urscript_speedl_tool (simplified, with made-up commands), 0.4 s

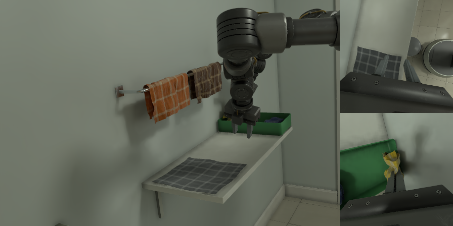R 278 382 1699, -44 85 30, -70 -53 48, 2. L 210 383 1198, 4 87 48, 80 27 -54, 42. Base. Camera 1339, -3 23 97, 99 12 0

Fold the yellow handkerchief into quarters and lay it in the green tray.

right: speedl(in_tool([0.001, 0.003, 0.011, -0.03, 0.00, 0.00]), a=5)
right: rq_move(255)
left: speedl(in_tool([0.000, 0.000, 0.000, 0.00, 0.00, 0.00]), a=5)
left: rq_move(157)
set_base([0.000, 0.000, 0.000])
